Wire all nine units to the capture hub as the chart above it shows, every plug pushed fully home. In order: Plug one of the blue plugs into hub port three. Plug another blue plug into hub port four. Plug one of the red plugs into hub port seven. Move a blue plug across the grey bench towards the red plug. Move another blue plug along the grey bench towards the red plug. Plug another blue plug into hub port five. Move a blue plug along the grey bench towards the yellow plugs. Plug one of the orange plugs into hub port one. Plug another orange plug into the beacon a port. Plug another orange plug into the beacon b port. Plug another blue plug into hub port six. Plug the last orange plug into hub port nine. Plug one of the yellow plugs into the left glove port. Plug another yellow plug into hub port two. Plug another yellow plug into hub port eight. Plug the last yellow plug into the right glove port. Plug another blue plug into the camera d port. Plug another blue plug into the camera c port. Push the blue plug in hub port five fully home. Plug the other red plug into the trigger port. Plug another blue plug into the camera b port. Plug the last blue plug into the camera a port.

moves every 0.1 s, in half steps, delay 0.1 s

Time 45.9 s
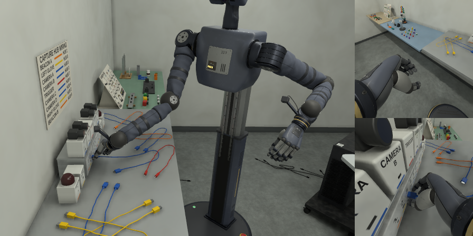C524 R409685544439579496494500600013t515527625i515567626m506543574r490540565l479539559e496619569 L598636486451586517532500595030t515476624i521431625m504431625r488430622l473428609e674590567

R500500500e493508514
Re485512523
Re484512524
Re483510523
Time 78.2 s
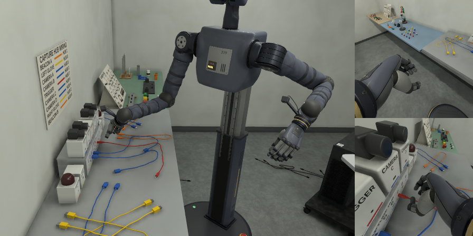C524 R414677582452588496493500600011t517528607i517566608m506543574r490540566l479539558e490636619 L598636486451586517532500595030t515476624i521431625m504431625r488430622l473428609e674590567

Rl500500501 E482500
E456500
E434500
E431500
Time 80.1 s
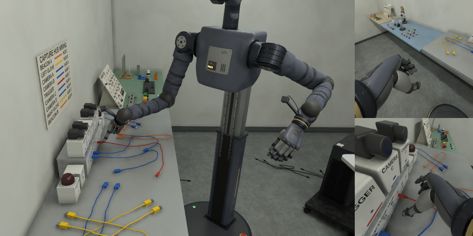C524 R414677582452587496493500600066t517492624i515602625m506543574r490540566l479539559e490636619 L598636486451586517532500595030t515476624i521431625m504431625r488430622l473428609e674590567

hold
hold
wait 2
R519484483503496502500t500508501i500492502
R539470463508490502500t500517501i500481502
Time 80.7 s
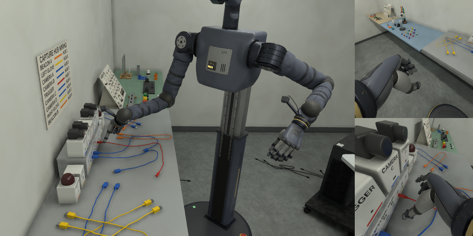C524 R414677582452587496493500600071t515488623i515606623m506543574r490540566l479539559e490636619 L598636486451586517532500595030t515476624i521431625m504431625r488430622l473428609e674590567

R545472436511482504500t500517501
R543482412514474508500t500514500i500487500e504498465
R548494400510470511500t500514500i500488500e506498466
R555502400503466511500t500514500i500488500
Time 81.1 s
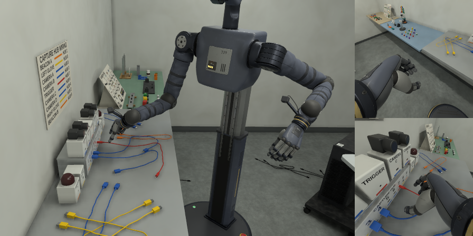C524 R423671569449586497480492598044t515506624i515587625m506543574r490540566l479539559e493636614 L598636486451586517532500595030t515476624i521431625m504431625r488430622l473428609e674590567

R563512407495466509500t500513500i500488500
R567520414489466507500t500510500i500490500
R568528424484466504500i500495500
R562534435483470501500t500501500i500496500e524506507
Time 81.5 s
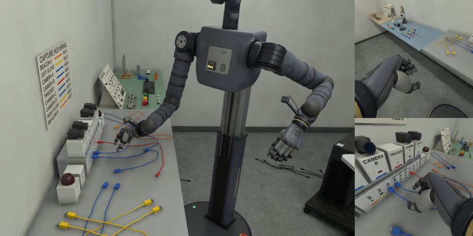C524 R436674547445582481456491589022t515521624i515573625m506543574r490540566l479539559e499637609 L598636486451586517532500595030t515476624i521431625m504431625r488430622l473428609e674590567

R545540448487478499500t500498500i500499500
R524542461492488498500t501507499i501490498m500500499r500500499l500501500
R511526478t500502500i500499500m500501500r500499500l500500501
Rt501509498i501491498m500500499r500500499l500501500
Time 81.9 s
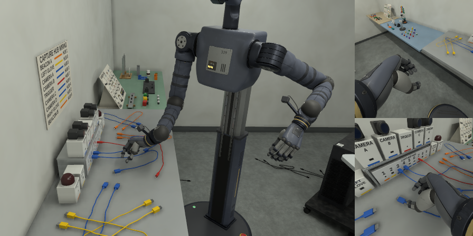C524 R447682535450579465442499581017t515523624i516568625m506543574r490540566l479539559e503638608 L598636486451585517532500595030t515476624i521431625m504431625r488430622l473428609e674590567

Rt499498501i499504501m500500501r500500501l500500501
hold
hold
hold
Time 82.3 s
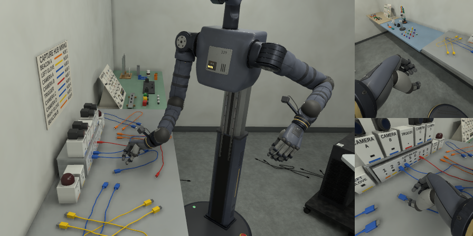C524 R447683534450579464442500581014t515526624i515567625m506543574r490540566l478539560e503638607 L598636486451585517532500595030t515476624i521431625m504431625r488430622l473428609e674590567

R483506490500504500500
R470514480499508502500
R468520476500514500500
R474526477500516500500
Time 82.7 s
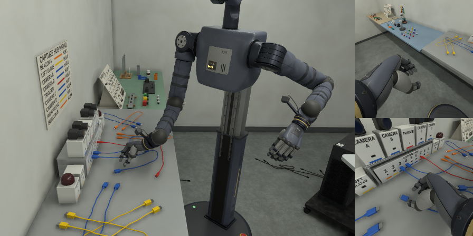C524 R444684532448578465444500583016t515525625i515568625m506544575r490540567l478539560e502637603 L598636486451586517532500595030t515476624i521431625m504431625r488430622l473428609e674590567

R483528485500512500500
R491526495
R498520499e490496494
R500514500e487496499
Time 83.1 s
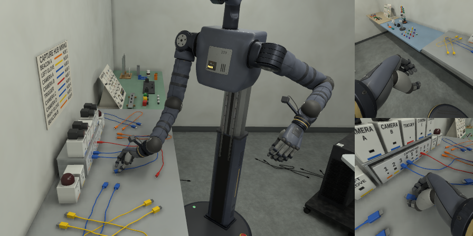C524 R440690528446579470451499587016t515525625i515568625m506544575r490540567l478539560e500634594 L598636486451586517532500595030t515476624i521431625m504431625r488430622l473428609e674590567

R499510502e487496502
R500508500e490498501
Re495498501
hold
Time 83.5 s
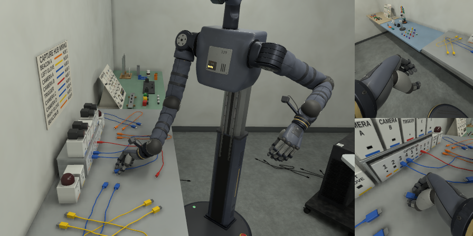C524 R440692528446578470451500587016t516525625i515568625m506544575r490540567l478539560e498633594 L598636486451585517532500595030t515476624i521431625m504431625r488430622l473428609e674590567

hold
Rt499499500
Rt499505500i500496500
Rt499506500i500495500
hold
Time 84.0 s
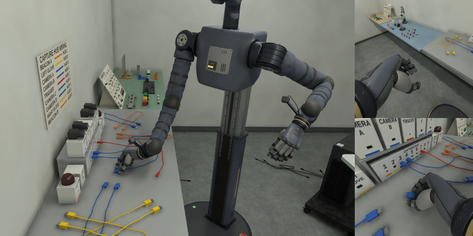C524 R440692528446578470451500587014t516526625i515567626m506544575r490540567l478539560e498633594 L598636486451585517532500595030t515476624i521431625m504431625r488430622l473428609e674590567

Rt499506500i500494500
Rt498506500i500494500
Rt498506500i500494500
Ri501492499
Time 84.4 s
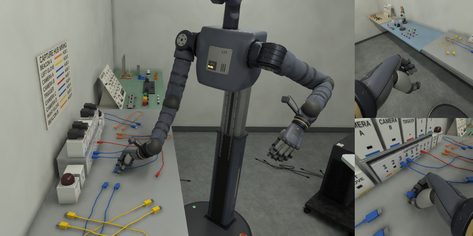C524 R440692528446578470451500587007t516532625i515563626m506544575r490540567l478539560e497633594 L598636486451585517532500595030t515476624i521431625m504431625r488430622l473428609e674590567

Rt500517494i503483494m500500498r500500498l501500498
Rt502532485i506469485m500500497r500500497l501500497
Rt505543475i509459475m500500497
Ri508461476m500500497r500500497l501500497
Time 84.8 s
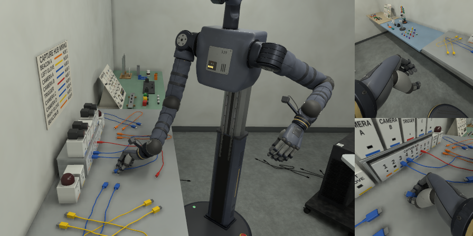C524 R440692528446578470451500587003t517533625i516560626m506544572r490540564l479539558e498633594 L598636486451585517532500595030t515476624i521431625m504431625r488430622l473428609e674590567

Rt504543476i508460476m500500497r500500497
Rt504542477i509460476m500500497l501500498
Rm500500497r500500497l500500498
hold
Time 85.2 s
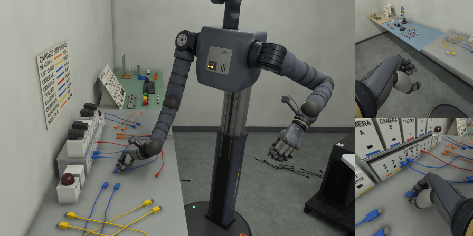C524 R440692528446578470451500587003t517534625i516560626m507544569r490540561l479539555e498633593 L598636486451585517532500595030t515476624i521431625m504431625r488430622l473428609e674590567

Rm500500497r500500497l500500498
hold
Rm500500497r500501498l500501498
hold
Rm499496498r500498500l501499502
hold
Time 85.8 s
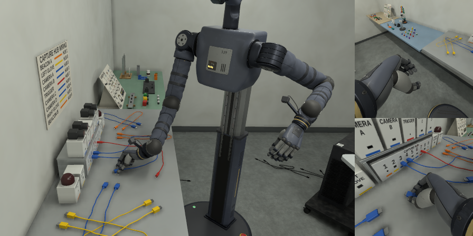C524 R440692528446578470451500587003t517534625i516560626m507544565r490541558l479540552e497633593 L598636486451585517532500595030t515476624i521431625m504431625r488430622l473428609e674590567

hold
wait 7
R499500502
R499496502
R499488502
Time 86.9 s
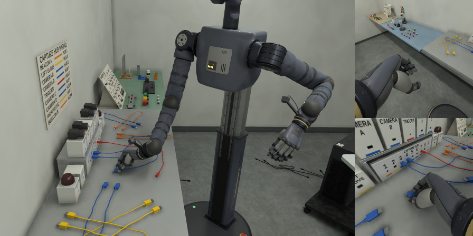C524 R440692528446579470451500587001t516534624i515560626m506540564r491538559l479538554e498633594 L598636486451585517532500595030t515476624i521431625m504431625r488430622l473428609e674590567

R502480501
R506472501498496499500
R512468500498490499500
R519476500498482496500
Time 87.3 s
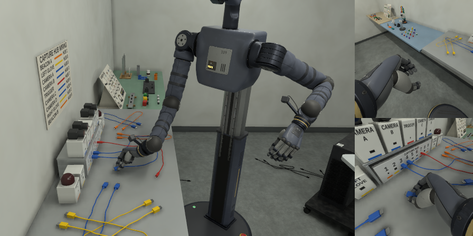C524 R440688528447579469450500587001t516534624i515560626m506540564r491538559l479538554e498634596 L598636486451585517532500595030t515476624i521431625m504431625r488430622l473428609e674590567

R524486498497474493500
R529492494499468495500
R532494493499466495500
R533496492499464495500e489504545
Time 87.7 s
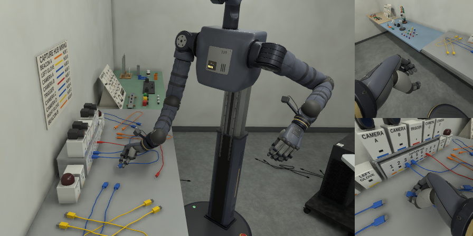C524 R446684527456580459435504576001t516534624i515560626m506540564r491538559l479538554e498636605 L598636486451585517532500595030t515476624i521431625m504431625r488430622l473428609e674590567

R535498488499464497500e487502541
R535498488500464500500e490500536
R536496487500464500500e489500533
R537494485499466502500e487498530
